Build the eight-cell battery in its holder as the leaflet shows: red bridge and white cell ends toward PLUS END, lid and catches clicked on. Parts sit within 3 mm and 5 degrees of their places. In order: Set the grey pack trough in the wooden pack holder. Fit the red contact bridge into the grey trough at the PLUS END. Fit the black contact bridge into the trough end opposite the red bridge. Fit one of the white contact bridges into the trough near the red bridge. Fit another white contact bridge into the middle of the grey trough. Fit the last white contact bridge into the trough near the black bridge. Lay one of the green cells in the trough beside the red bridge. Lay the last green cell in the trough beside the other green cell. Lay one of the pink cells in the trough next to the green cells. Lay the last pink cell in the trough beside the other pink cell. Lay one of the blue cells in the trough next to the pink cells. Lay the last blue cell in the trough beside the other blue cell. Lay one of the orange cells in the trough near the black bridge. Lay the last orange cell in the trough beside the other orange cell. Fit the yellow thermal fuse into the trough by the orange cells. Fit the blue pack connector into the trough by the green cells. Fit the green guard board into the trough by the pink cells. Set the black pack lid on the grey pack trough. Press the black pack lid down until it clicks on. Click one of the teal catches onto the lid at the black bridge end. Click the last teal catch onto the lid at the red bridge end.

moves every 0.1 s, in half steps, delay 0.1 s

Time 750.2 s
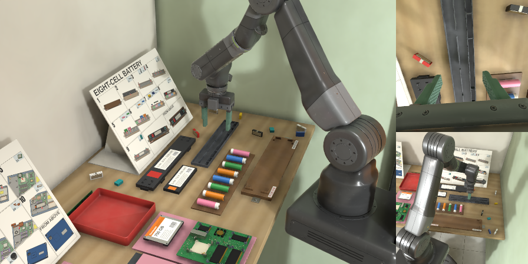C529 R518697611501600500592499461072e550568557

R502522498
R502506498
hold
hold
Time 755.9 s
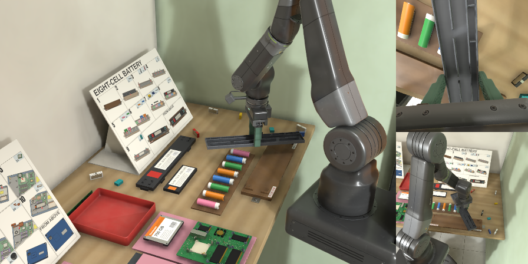C529 R549695587500600500483500599058e566555545

R524502474500446500500
R524504472500444500500
R524506472500444500500
R526508472500446500500
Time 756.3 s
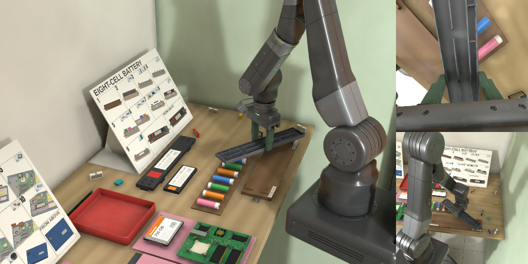C529 R554696581500600500443500582058e568554543

R524510472500448500500
R522514474500450500500
R520516476500456500500
R516520482500472500500
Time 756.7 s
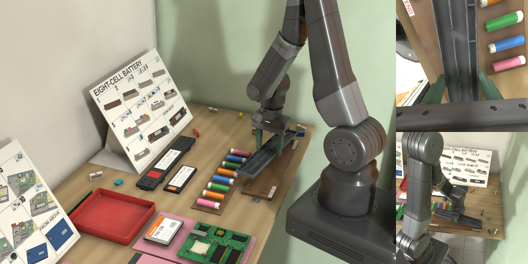C529 R559698575500600500415500553058e568554543

R509522489500488500500
R503516494500496500500
hold
hold
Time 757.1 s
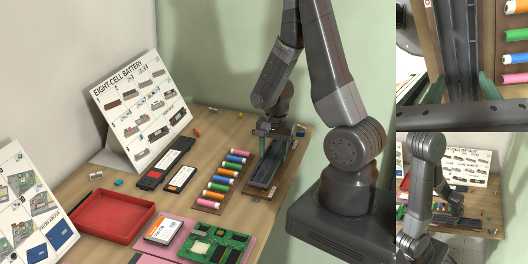C529 R561703572500600500409500541058e565556545

R502498500
hold
R500504500
R500508500
R500510500
